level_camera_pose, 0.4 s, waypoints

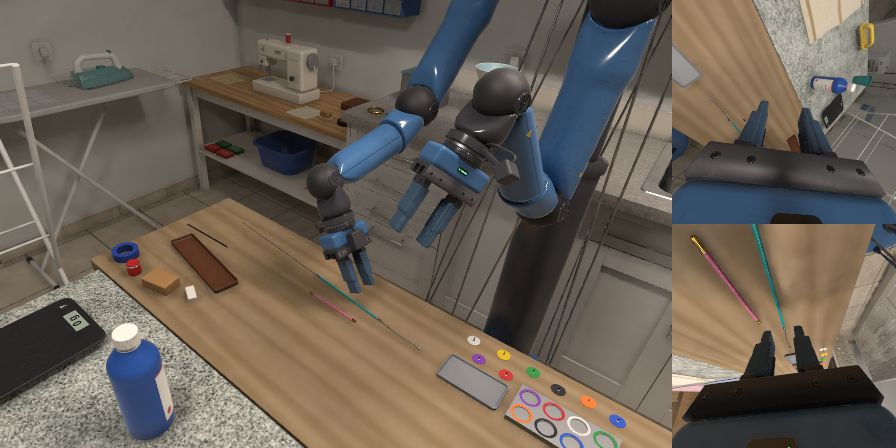R 74 605 720, 36 85 -38, 72 0 69, 29. L 126 359 552, -49 81 -30, -84 -54 -9, 43. Camera 1517, 2 54 84, 100 -4 0
R518651430536585462572500569029 L531590388451581470416446491043

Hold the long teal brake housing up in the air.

R518658430536585462572500569029 L531597388
